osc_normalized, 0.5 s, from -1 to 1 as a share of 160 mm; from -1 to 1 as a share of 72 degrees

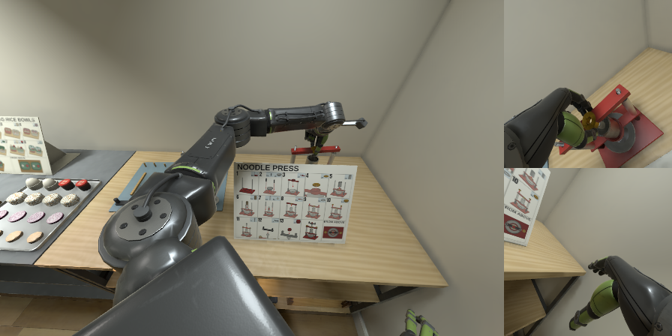R 368 -134 72, 58 0 -81, 81 -2 58, 96, tips 15 -12 123, 21 106 124, 4 106 125, -13 107 122, -28 104 102. L 641 347 224, 0 0 -100, -73 -68 0, 29, tips 15 -25 124, 24 -68 126, 6 -69 125, -10 -43 56, -22 -42 51. Base. Head 51 43. Camera 75 66 644, 46 57 -68, 78 -63 0

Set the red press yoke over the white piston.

[-0.002, -0.002, 0.001, 0.000, 0.000, 0.000, -1.00, 0.000, 0.000, 0.000, 0.000, 0.000, 0.000, 0.000, 0.000, 0.000, 0.000, 0.000, 0.000, 0.000, 0.000, 0.000, -0.008, -0.004, -0.050, 0.000, 0.000, 0.000, 0.71, 0.000, 0.000, 0.000, 0.000, 0.000, 0.000, 0.000, 0.000, 0.000, 0.000, 0.000, 0.000, 0.000, 0.000, 0.000, 0.000, 0.000, 0.000, 0.000, 0.000]
